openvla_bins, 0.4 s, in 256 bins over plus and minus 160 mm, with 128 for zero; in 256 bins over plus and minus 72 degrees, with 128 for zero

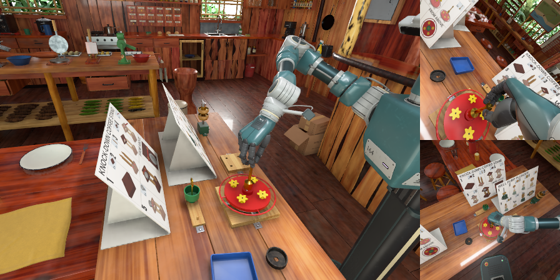R 132 65 680, -5 86 52, -79 29 -54, 10, tips 16 33 124, 24 57 126, 6 60 125, -10 40 63, -21 40 57. Base. Camera 593, 4 -85 -52

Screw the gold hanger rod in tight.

128 129 128 127 152 142 0 129 129 128 128 127 128 129 127 127 128 128 125 128 128 126 128 128 128
